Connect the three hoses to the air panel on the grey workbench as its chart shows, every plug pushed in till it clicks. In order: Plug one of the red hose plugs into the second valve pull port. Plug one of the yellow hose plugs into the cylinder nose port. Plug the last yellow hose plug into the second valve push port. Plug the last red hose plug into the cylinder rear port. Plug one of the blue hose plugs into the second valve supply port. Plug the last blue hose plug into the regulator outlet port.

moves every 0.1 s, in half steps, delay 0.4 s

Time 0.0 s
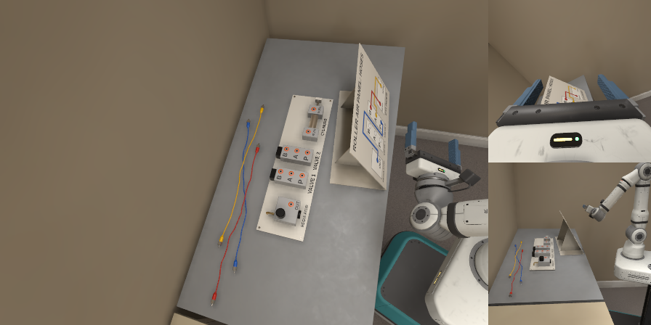C563 R585685345527507596586544473110e631613272

hold
R500494500
R500480500e500482500
R500464500e500464500
R500450500e504454499
R500448500e508456498
R500450500e506456498
R500456500e500458500
R500462500e494458502
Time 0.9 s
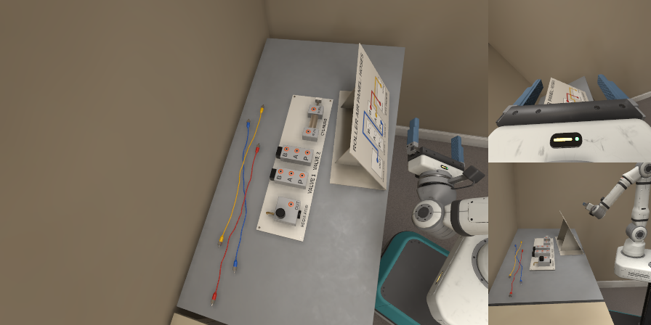C563 R585680345527507596586544473110e632609272

R500476500e487460504
hold
hold
hold
hold
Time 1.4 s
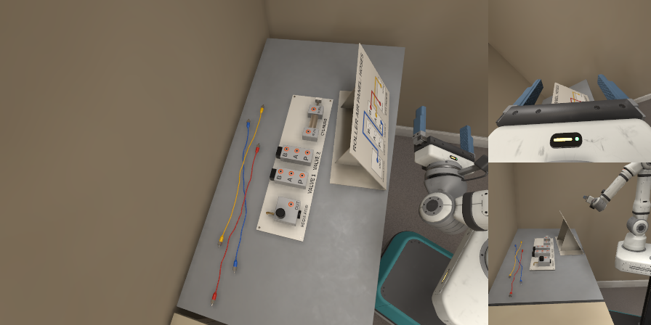C563 R585668345527507596586544473110e633598272

hold
B502500500
B508500500
B517500500
R497500503 B527500500
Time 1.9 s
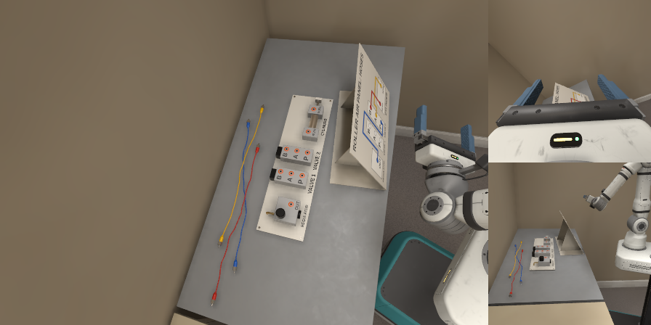C563 R585668345527507596586544473110e631595272

B535500500
B542500500
B547500500
B550500500
B551500500
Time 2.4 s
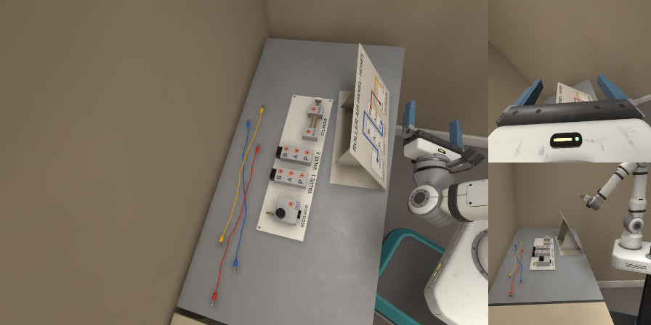C563 R579667350527507596586544473110e626595276

B550500500
B546500500
B539500500
B531500500
B522500500
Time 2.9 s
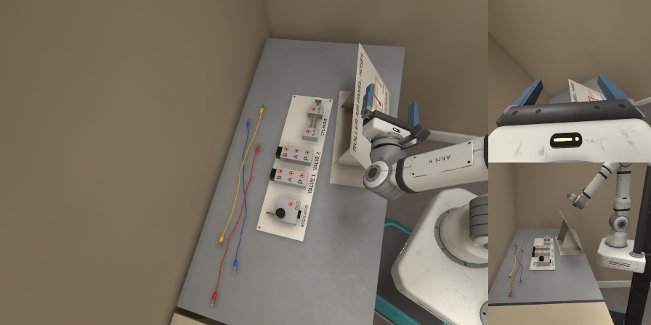C563 R559668366527507596586544473110e607595291

B513500500
hold
hold
R498500499
R478502504
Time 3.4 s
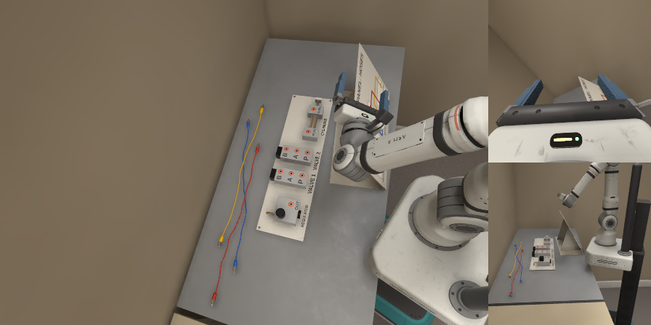C563 R546668376527507596586543473110e592595302

R455506509
R425520516496500499500
R403538518491500498500
R392554522484498496500
R391564520479498494460
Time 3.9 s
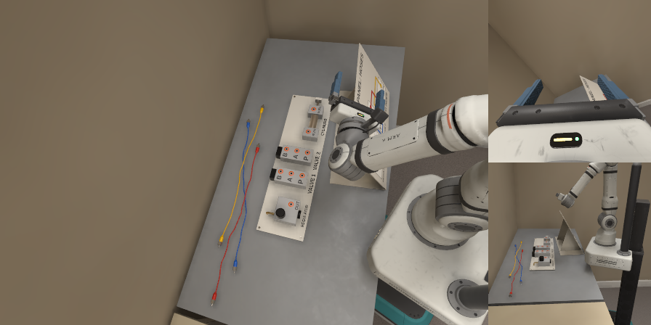C563 R543668377527507596586544473110e590595304

R397570518475498493460
R397574518473496493460
R399576519471494494460
R403580518471494494460
R407584517471494494465
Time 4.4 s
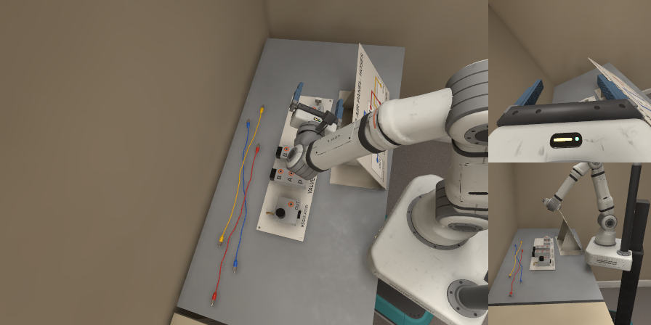C563 R517680380527518595587537468104e565600310

R408588515472494496500
R413592515472492496500
R419596514472492496500
R424600512472490496500
R428606511472490496500
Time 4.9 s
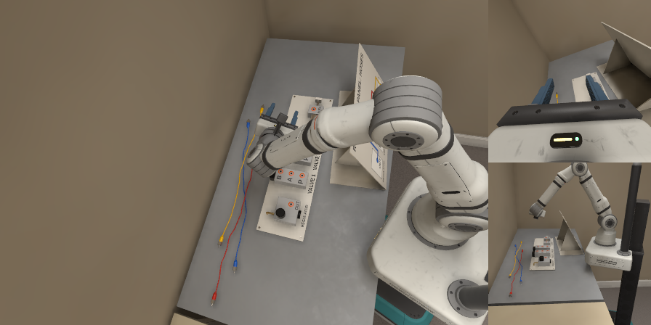C563 R492701384526539588591522464059e543611316

R434610509472490496500
R442614507472490496500
R452614506476490497500
R462612505481492499500
R476602503487496500500
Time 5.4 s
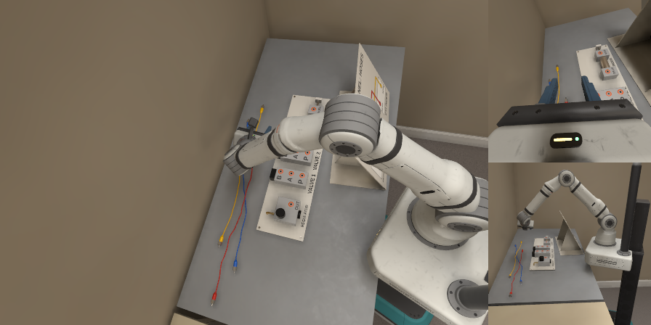C563 R471727386523558578594508466046e525627322

R486584502492498500500
R494560502
R498542501
R500522500
hold
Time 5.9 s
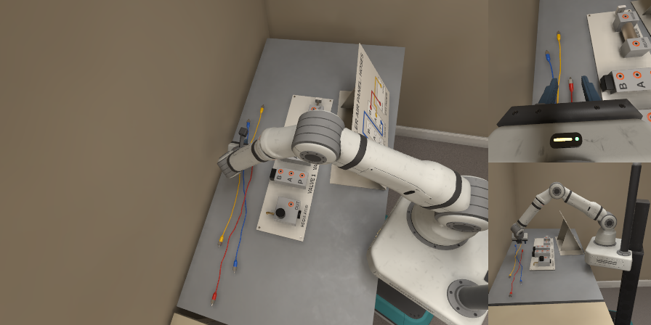C563 R461756387522570568595500470046e512646328

hold
hold
hold
R507510508500498500484
R511522516
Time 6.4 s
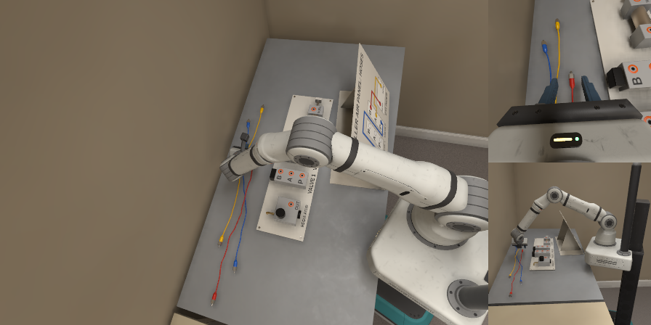C563 R461764387521571567596500471046e509653330

R511530516500496500500
R505528509
R503524503
R502518501
R502514499
R500510500
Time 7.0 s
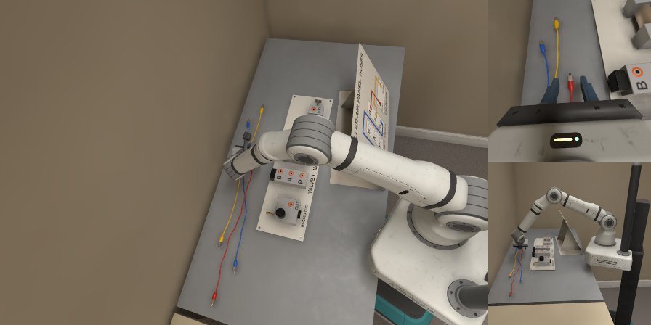C563 R462767390520571568596500472036e508655332

hold
R500502500
hold
hold
R502500499500500500470
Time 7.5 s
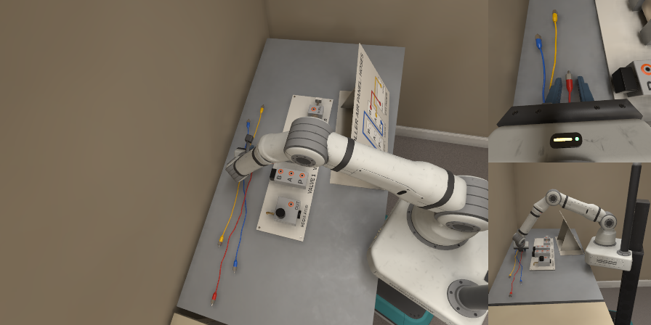C563 R463772390519571568596500473030e507658332

hold
hold
hold
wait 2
R500488500
R502468499
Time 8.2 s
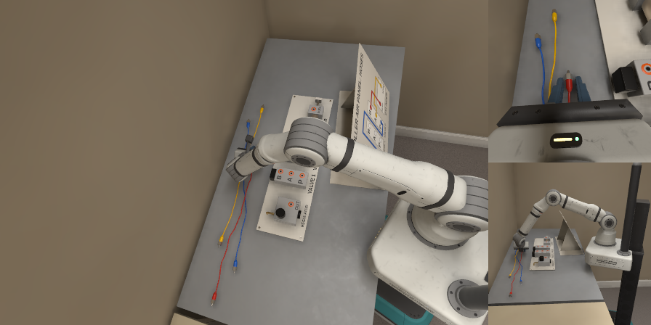C563 R463772390519571568596500473018e507658332

R506446498491500505500
R513436496472500510500
R521438494454500514500
R522450491442500517500
R523462487437500519500
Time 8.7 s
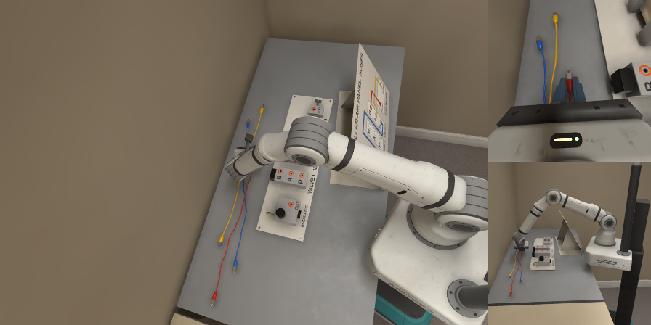C563 R463769390519571568596500473012e508656332

R525466486435500521500
R531468487435500521500
R536470487433502522500
R537474485433500520500
R539476484433500522500
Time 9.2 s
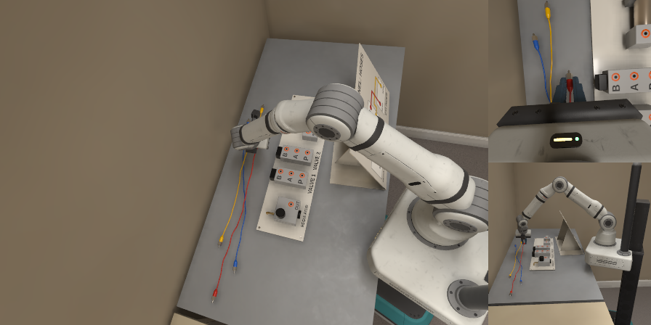C563 R467756388510593535596500472011e522637338

R543480483433500522500
R545484484433500522500
R549490488437500521500
R553498490443500519500
R550510493458500512500
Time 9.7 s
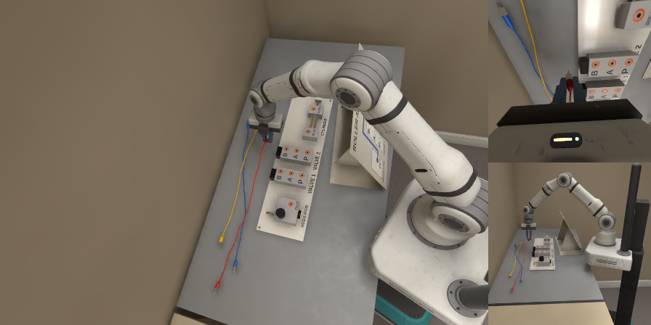C563 R476748384494597477596500472011e536632352

R539524497
R522524498494498502500
R510514497
hold
hold
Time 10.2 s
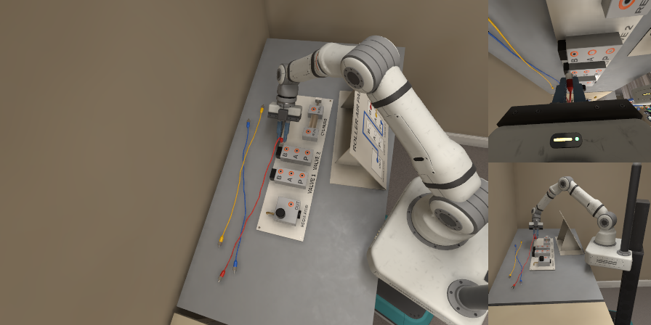C563 R488746382480572434596500471012e543641368

hold
hold
hold
hold
hold
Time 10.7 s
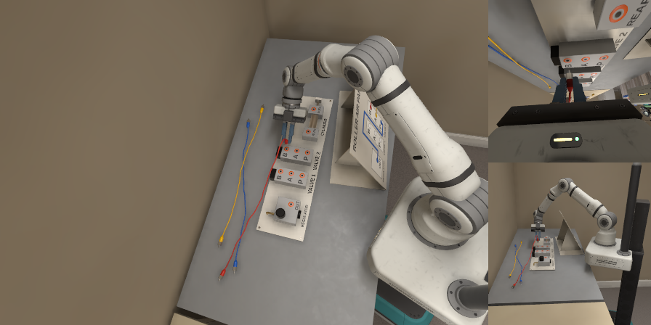C563 R491750382480570432596500472012e544643370

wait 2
R500506500
R498516499
R497520497
R497520497
R499516498
R500514500
R501512502
R500510500
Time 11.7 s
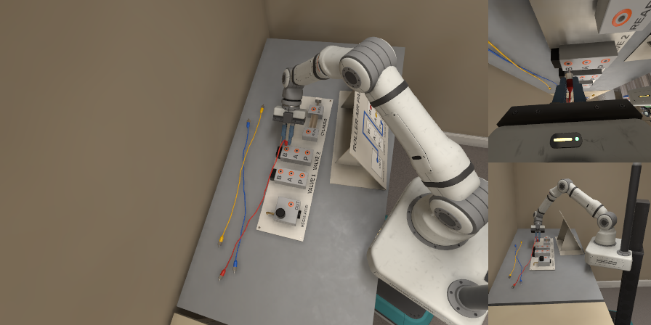C563 R491752382480570432596500472012e543644371

R500508500
R500506500
hold
R500504500
hold
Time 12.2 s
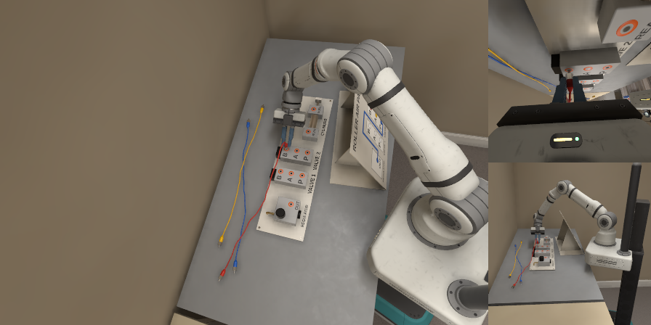C563 R491756382480570431596500472012e542647372

hold
hold
R502508499
R502512499
R502514499
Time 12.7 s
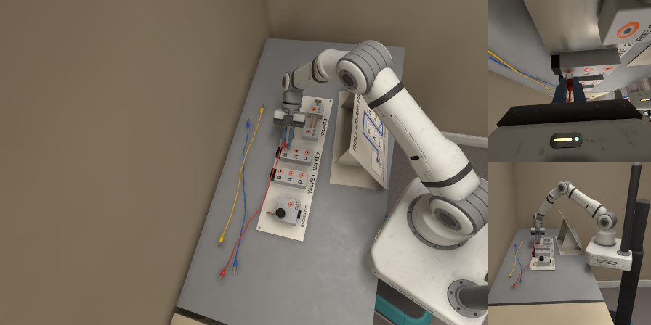C563 R491756382480570431596500472011e542647372

R502518499
R502520499
R501522498
hold
hold
R502508499
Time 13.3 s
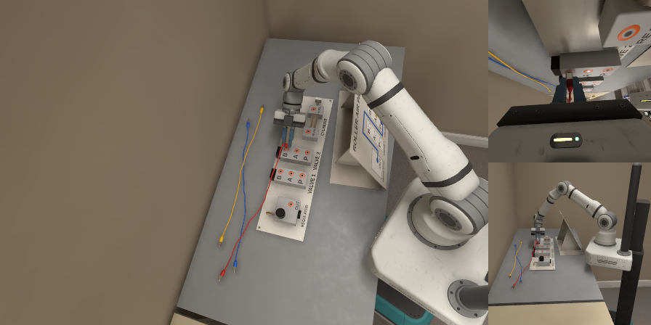C563 R491757382479569431596501472011e542648373

R502502499
R502500499
hold
hold
R502500499499500498512
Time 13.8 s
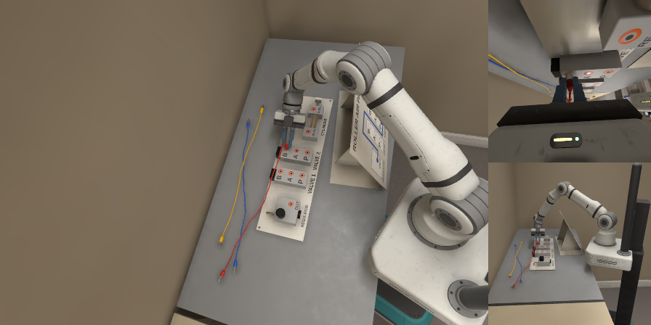C563 R491758382479569431596501472011e542649373

hold
hold
hold
hold
hold
hold
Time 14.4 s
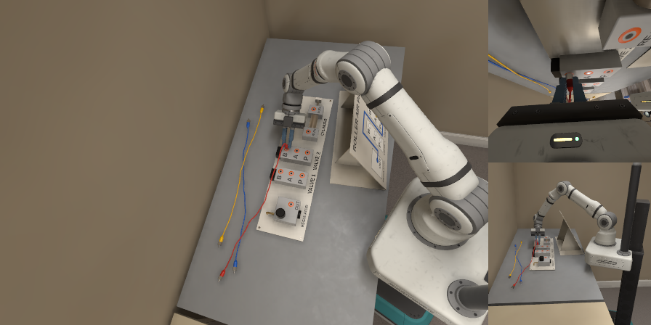C563 R491758382480570431596500472015e542648373

hold
R505484515
R508464533
R509442560504500501500
R506432577512500499500
R498434586534500494500
R490446586553498489522
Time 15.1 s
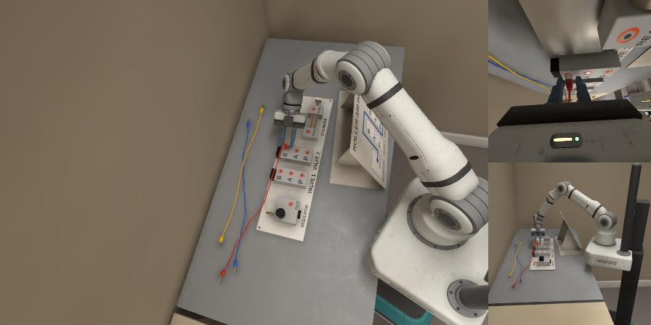C563 R491757382480570431596499472023e542648373

R479456583567496486500
R471466584571496485500
R460478583571496485500
R451488581570496483500
R445506575570496483500
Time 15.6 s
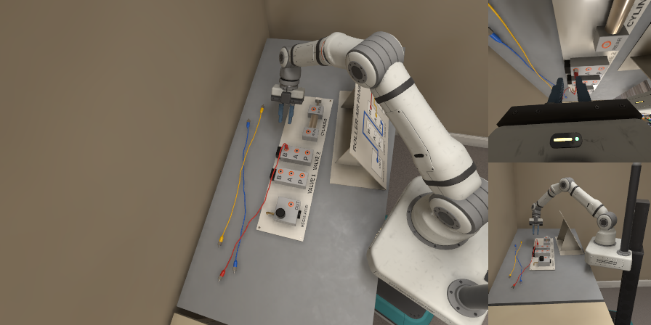C563 R491742402483584448596502473024e547640370

R443520567572496483500
R447536555572496483500
R451548546570494481500
R459560537568494482500
R467566529566496483500
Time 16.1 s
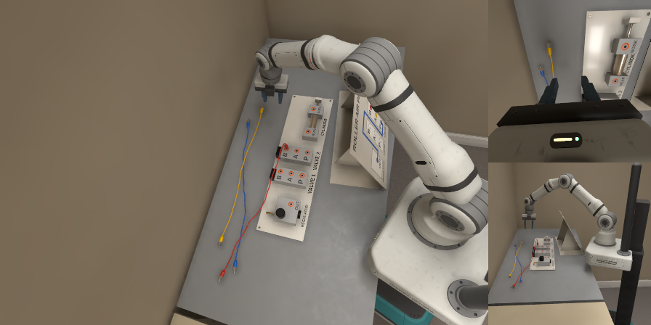C563 R480738422496600506598505479045e540635360

R474572518554496486500
R480574510539496491500
R489568505522498496500
R496554501
R500530500504500499500
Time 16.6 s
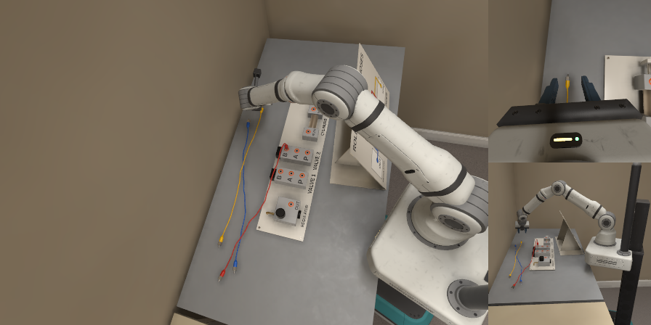C563 R470751434508578562599502485045e525648355

hold
hold
hold
hold
R503508503498510501484
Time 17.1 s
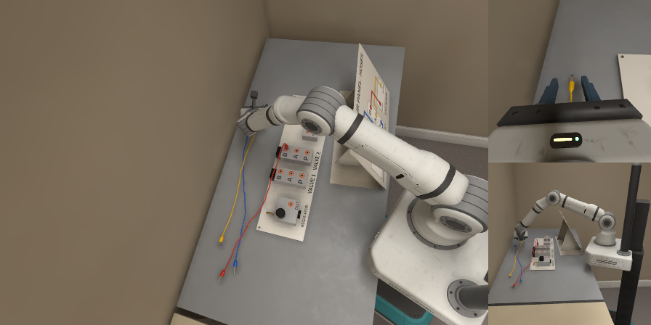C563 R467765436510564576599500486045e517662355

R506516507498518501500
R506522507498520501500
R504520505500518500500
R502518501
R500516500
R500512500
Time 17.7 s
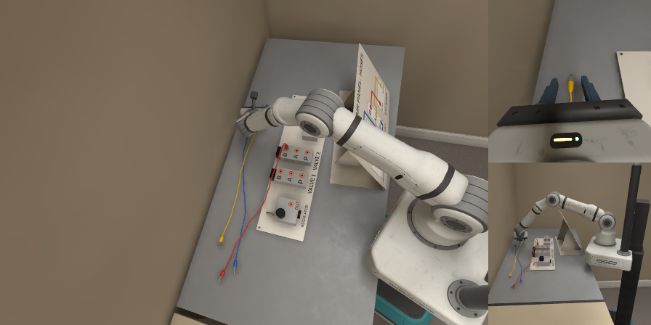C563 R467767437515565575598500480044e516666356

R500510500
hold
hold
hold
R502502499
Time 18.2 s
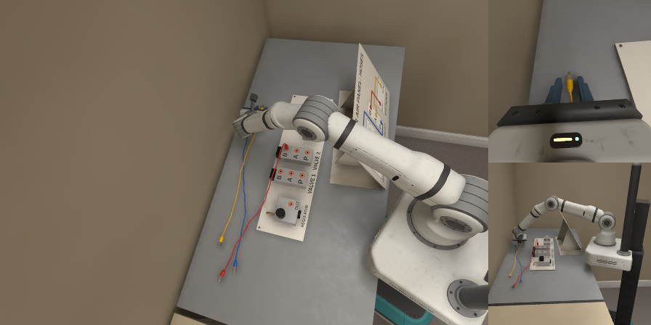C563 R468772437521565573596500472029e514672356

R502504499
R500500500
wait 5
R500500500500500500470
hold
hold
hold
hold
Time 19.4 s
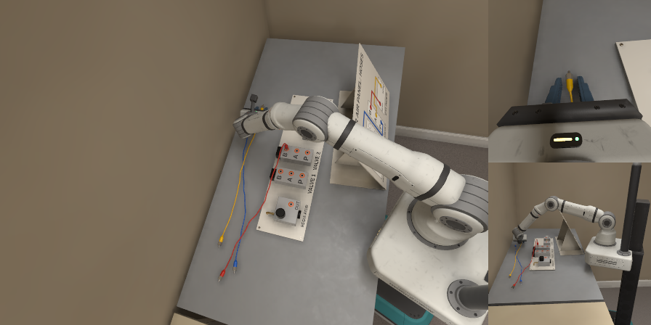C563 R468772437521564573596500472030e514673356

hold
R502498499
R504482501
R506458500498500501500
R520434496486500502500
R537422491468500505500
R550430487450498508500
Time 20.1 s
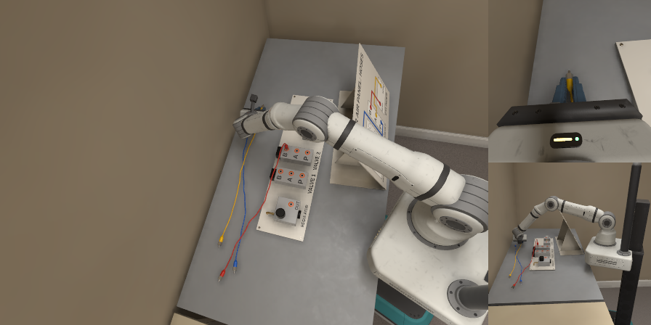C563 R468772437521564573596500472012e514672356

R558446483436498510500
R559462480431496512500
R563468479429496515500
R567474478429496515500
R568478476429494515500
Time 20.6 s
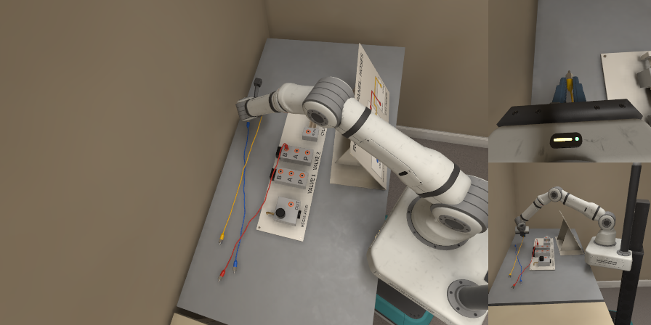C563 R475757436519578559596497473011e523654358

R570482475430494517500
R572484475428494519500
R574488474428496519500
R574492476430496519500
R577498477438496516500
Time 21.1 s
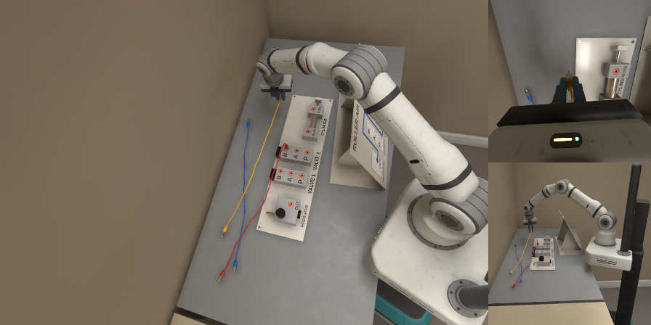C563 R491749431508600503598492480011e539645368

R580504481450496515500
R567516486469498509500
R547524490
R524518495
R510508499
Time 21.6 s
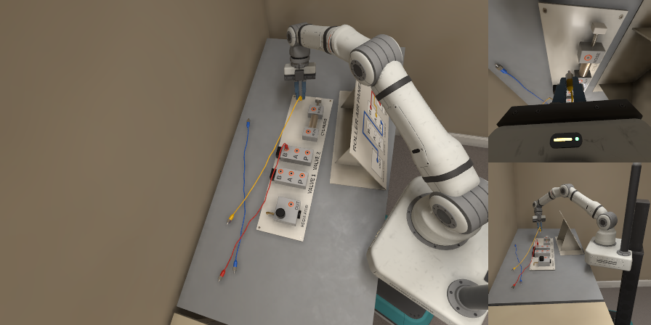C563 R509746425496584446599497488011e552655383

R502502501500500500500
R500500500
hold
hold
hold
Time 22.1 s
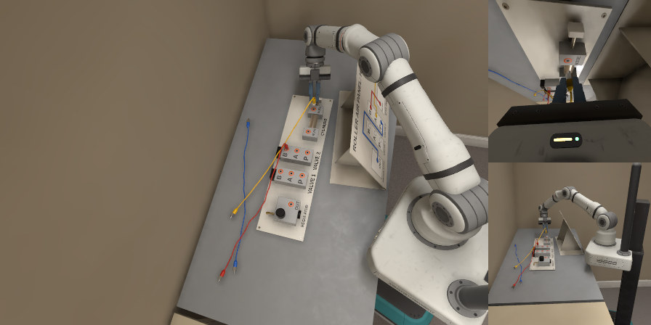C563 R520750424493576435599499489011e558659388

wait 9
R500508500
R500516500
R498520501
R498518501
R500516500
R500512500
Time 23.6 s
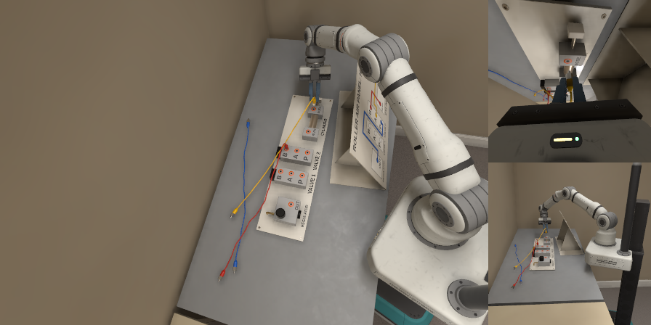C563 R520750424493576435599500489011e558660388

R500510500
R500510500
R502508499
R502506499
hold
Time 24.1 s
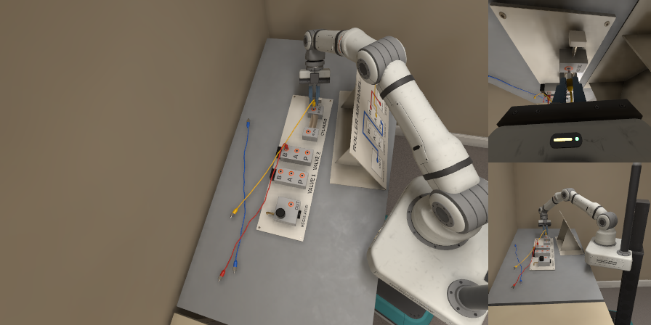C563 R520755424493576435599500488011e557663389

hold
hold
R502508499
R502512499
R500516500
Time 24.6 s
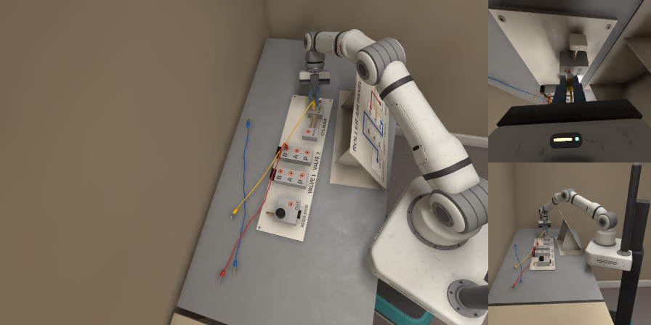C563 R520756424493576435599500488011e557664389

R500518500
R500520500
R502522499
R502522499
R500514500
R500506500
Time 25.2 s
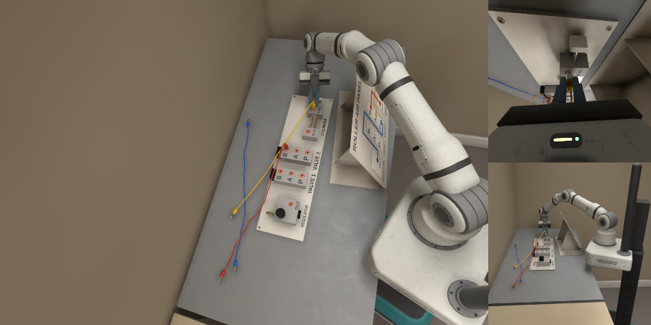C563 R520757424493575435599500488011e557666390

R500500500
hold
hold
hold
R502498499500500500512
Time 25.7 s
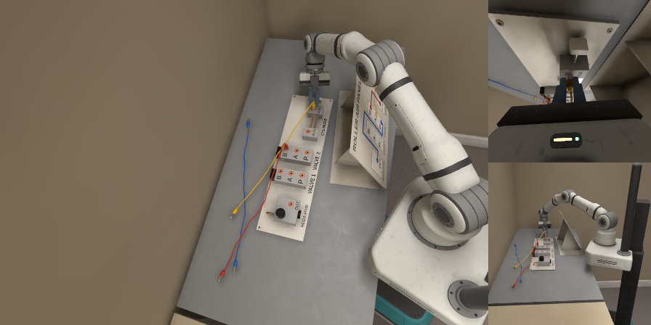C563 R520758424493575435599500488011e557666390

hold
hold
R500500500
hold
hold
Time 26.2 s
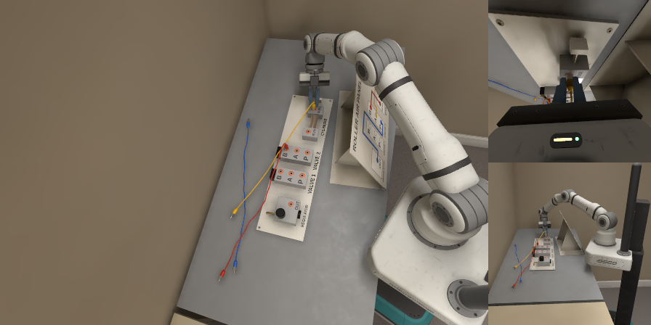C563 R520758424493576435599500488011e557665390

hold
R503480516
R503456532
R499426546499502498500
R491404547499506496500
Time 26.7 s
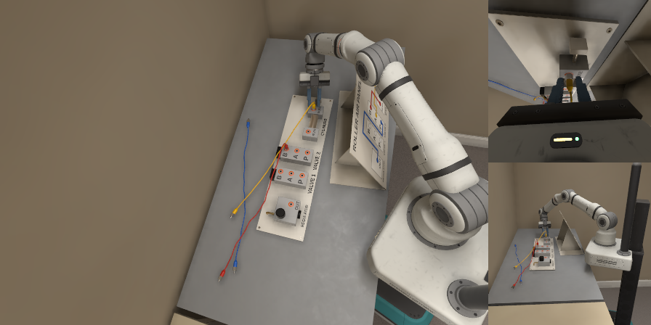C563 R520758424493576435599500488023e557665390

R476390532499514490500
R461386508497526482500
R443398475494542473500
R433414451492554467500
R431436437491558461500
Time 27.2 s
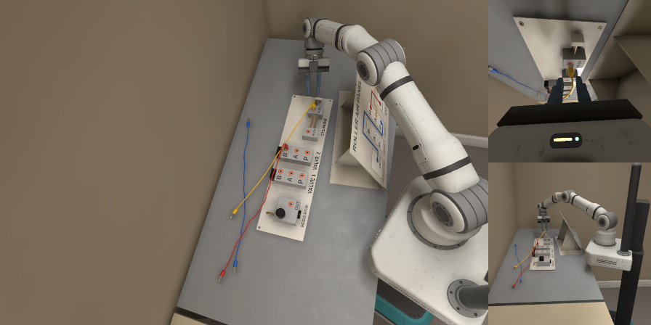C563 R519747431493576435599499488023e558667391

R433450430490560459522
R434466424490562459500
R435472421489562462500
R436480419487562462500
R436486417486562460500
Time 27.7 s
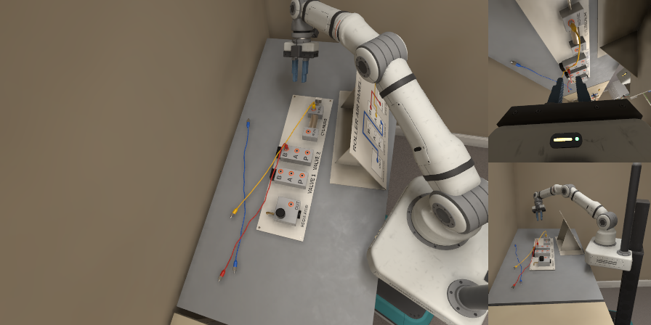C563 R505721425488576436584473453023e554653383

R435492415484562461500
R437496414484560461500
R440502416482560461500
R438506416482562461500
R439512414480562462500
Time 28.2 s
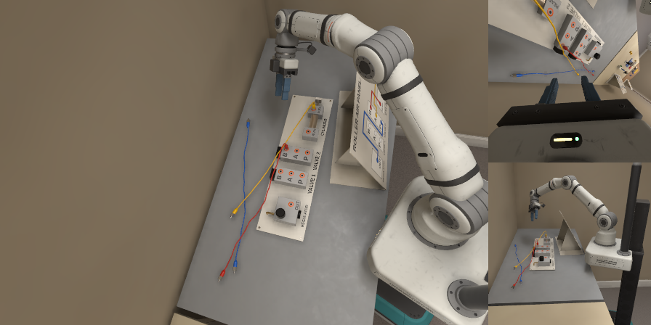C563 R489714404481576437532444423045e550637369

R441514413480560462500
R442520415478560463500
R442524417478560463500
R444528416477560463500
R444532416477560463500
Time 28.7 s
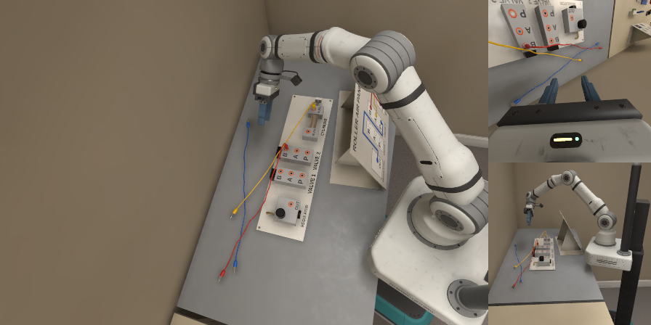C563 R473715381475575438468434433045e545628357

R446538418475560464500
R448544422475560464500
R451552425473560464500
R451558427473558464500
R454570428473556464500
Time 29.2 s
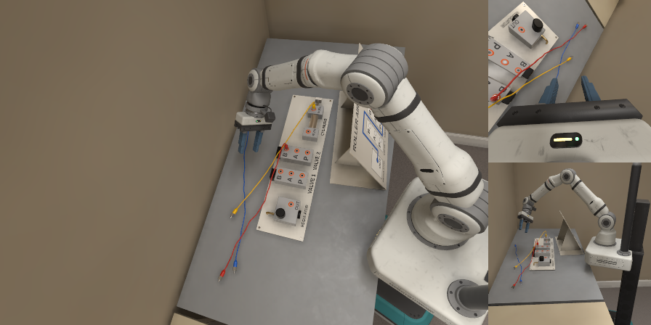C563 R459722358469574440420446475045e539626347

R455580432473554466500
R462594440476546474500
R469602453482536480500
R480596468488522489500
R488580481494510495500
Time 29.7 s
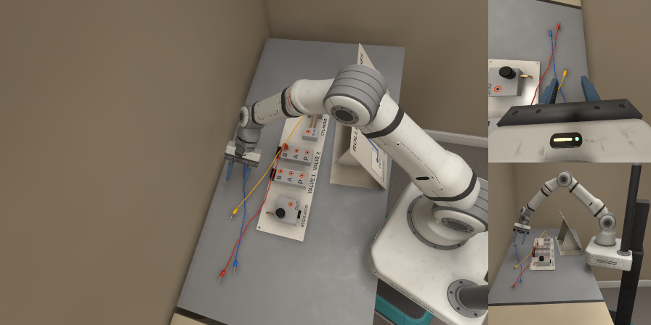C563 R447736338463572441408478531045e529631340

R495558491499504498500
R499540498
R500520500500500500500
hold
hold
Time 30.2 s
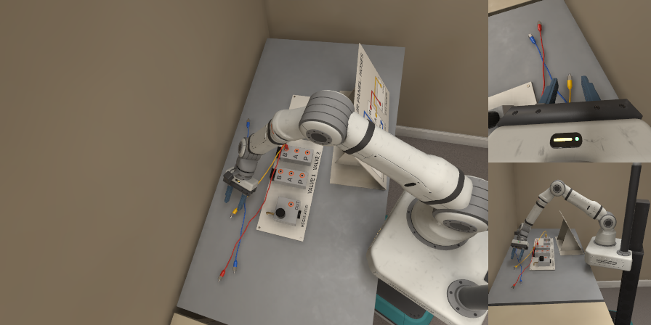C563 R440760327459571442418500557045e517645338

R502500499
hold
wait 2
R495506491500502500484
R492516486
R491522484500502500500
